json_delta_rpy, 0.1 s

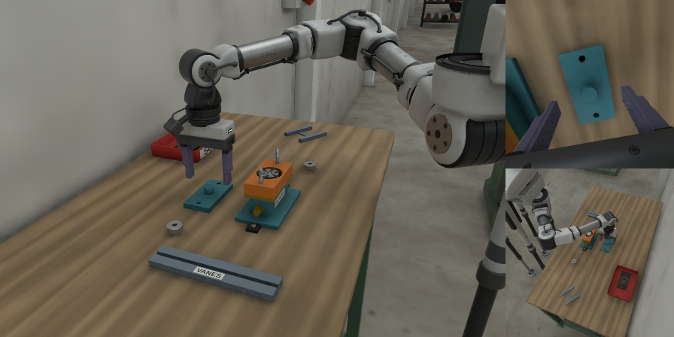R 706 -3 934, 0 0 -100, 100 0 0, 78. Base. Camera 321 667 1316, 35 -83 -43, -92 -38 -2

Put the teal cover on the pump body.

{"arm": {"position": {"x": 0.4, "y": 0.3, "z": -6.7}}}
